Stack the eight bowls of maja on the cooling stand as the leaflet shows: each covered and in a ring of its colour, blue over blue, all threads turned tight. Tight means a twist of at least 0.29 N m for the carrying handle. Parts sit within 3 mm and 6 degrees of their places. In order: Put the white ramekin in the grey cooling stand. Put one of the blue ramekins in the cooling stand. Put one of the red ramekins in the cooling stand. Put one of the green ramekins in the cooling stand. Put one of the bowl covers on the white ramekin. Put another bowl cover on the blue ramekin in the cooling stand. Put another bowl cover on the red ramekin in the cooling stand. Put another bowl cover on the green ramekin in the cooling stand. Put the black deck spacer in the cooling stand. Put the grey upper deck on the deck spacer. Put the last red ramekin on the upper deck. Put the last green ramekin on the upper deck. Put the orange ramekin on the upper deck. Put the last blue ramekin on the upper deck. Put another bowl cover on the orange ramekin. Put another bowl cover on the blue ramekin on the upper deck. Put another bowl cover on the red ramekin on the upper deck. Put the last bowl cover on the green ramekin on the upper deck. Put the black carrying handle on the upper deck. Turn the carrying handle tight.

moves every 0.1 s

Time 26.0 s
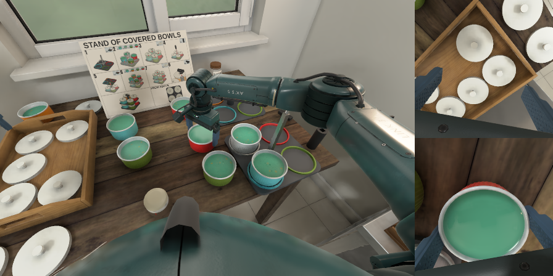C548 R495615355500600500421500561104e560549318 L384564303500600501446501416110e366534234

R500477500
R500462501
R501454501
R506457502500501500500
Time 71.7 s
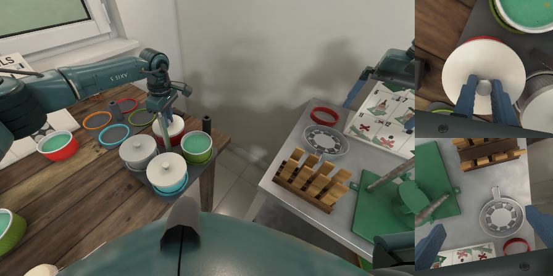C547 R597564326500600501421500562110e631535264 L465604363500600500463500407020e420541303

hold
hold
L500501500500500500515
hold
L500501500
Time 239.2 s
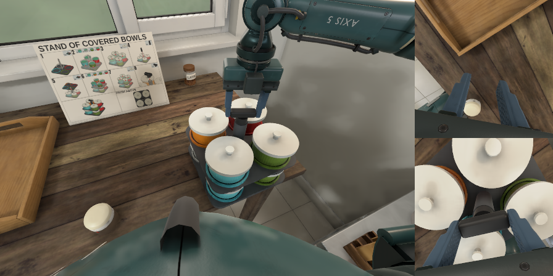C548 R522569332499600500599501488063e593521308 L384563303500600501538499592036e366527233

R500500500500548500500
R500500500500542500500
R500500500500531500500e500493498
R500500500500523500500
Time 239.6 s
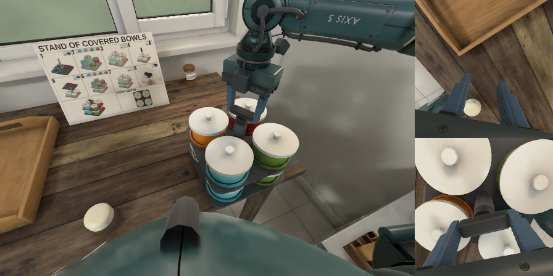C548 R522569332499600500576501435063e593519307 L384563303500600501538499592036e366527233

R499500500500518500500
R499500500500517500500
R499500500500517500500
R500500500500517500500
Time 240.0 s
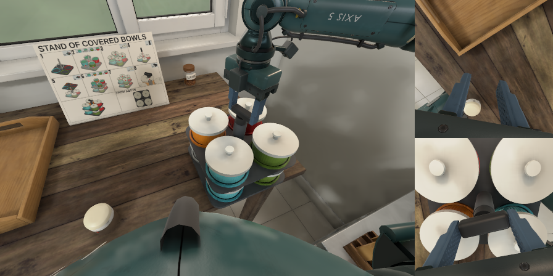C548 R522569332500600500558501418063e593518307 L384562303500600501538499592036e366527233

R500500500500514500500
R500500500500498500500
R500500500500493500500
hold
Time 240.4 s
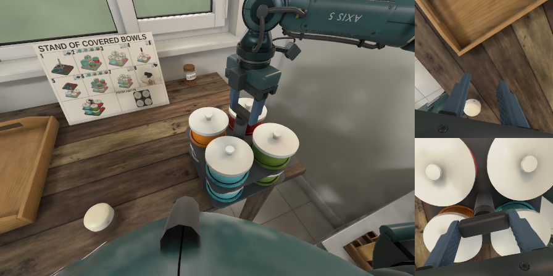C548 R522569332499600500553501415063e593518307 L384563303501600501538499592036e366527233

hold
hold
R500500500500501500500
R500500500500504500500
hold
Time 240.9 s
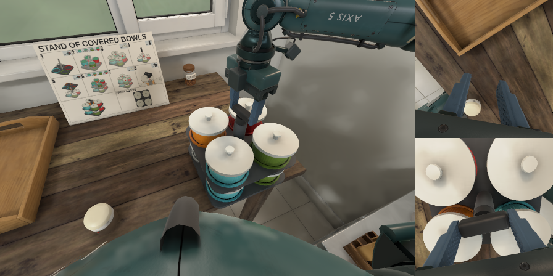C548 R522569332500600500553501415063e593518307 L384563303500600501538499592036e366527233

hold
hold
R500500500500502500513
hold
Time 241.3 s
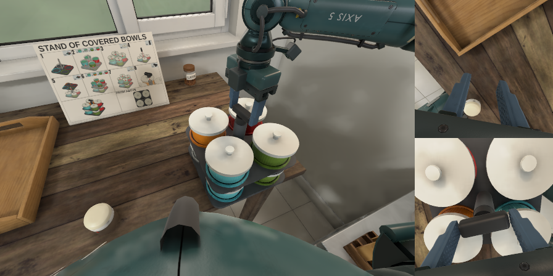C548 R522569332500600500552501414068e593518307 L384563303500600501538499592036e366527233

hold
hold
R500494500
R500484500
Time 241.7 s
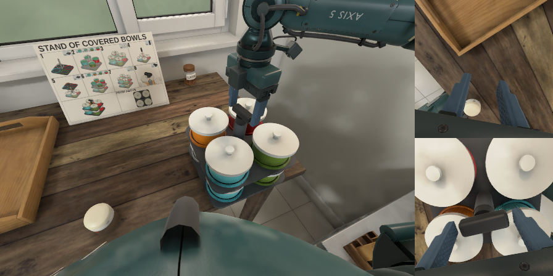C548 R522567332500600500551501414076e593517307 L384563303500600501538499592036e366527233

R507474498
R520469494
R536473489
R547484486
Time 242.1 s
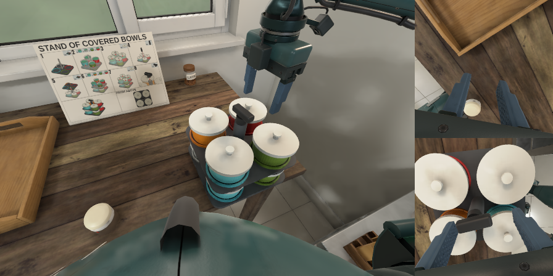C548 R532556329499600501551501414076e599514302 L384563303501600501538499592036e366527233

R552492485
R553495485
R546496487
R534498490
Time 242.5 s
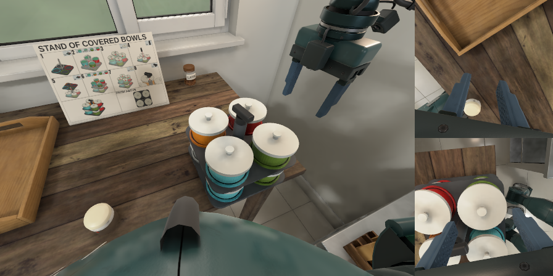C547 R552554323499600501551501414076e615518289 L384562303501600501538499592036e366527233

R519499494
R508499498
hold
R500500500
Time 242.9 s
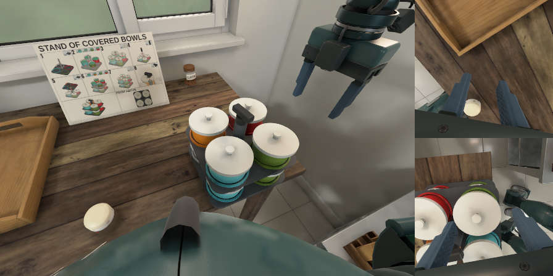C548 R555554322500600501551501414076e618520285 L384563303501600501538499592036e366527233

hold
hold
hold
hold
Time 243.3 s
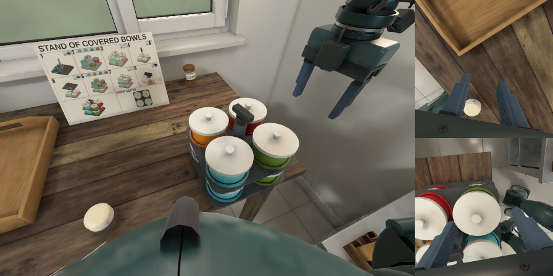C548 R555554322500600501551501414076e618520285 L384563303500600501538499592036e366527233

hold
hold
hold
hold
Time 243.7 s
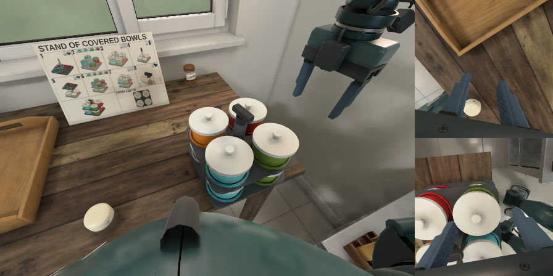C548 R555554322500600501551501414076e618520285 L384563303500600501538499592036e366527233

done
